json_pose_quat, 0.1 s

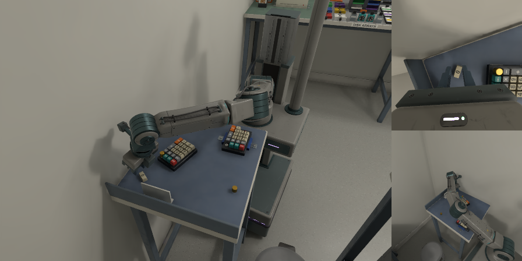R 678 -196 898, -4 -34 -94, -100 10 1, 26. Base. Camera 1063 278 1563, -63 -40 -66, -50 87 -4
{"arm": {"position": [0.678, -0.196, 0.898], "rotation": [0.130, 0.662, -0.730, 0.114], "gripper": 0.026}, "base": [0.000, 0.000, 0.000]}

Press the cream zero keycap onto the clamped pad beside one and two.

{"arm": {"position": [0.678, -0.196, 0.882], "rotation": [0.135, 0.537, -0.829, 0.080]}}
